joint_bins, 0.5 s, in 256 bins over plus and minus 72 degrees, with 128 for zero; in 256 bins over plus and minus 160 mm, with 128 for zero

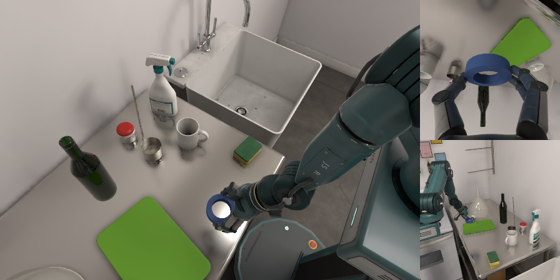R joints 55 -117 51 113 -114 18 59, 379 195 1075, 43 20 -88, -41 91 0, 65, tips 0 -43 122, 10 37 123, -10 36 123. Torso joints 945. Camera 335 383 1662, 26 -48 -84, -84 -55 6

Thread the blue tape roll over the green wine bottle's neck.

87 179 93 143 164 125 79 120 128 128 128 128 128 128 128 128 128 128
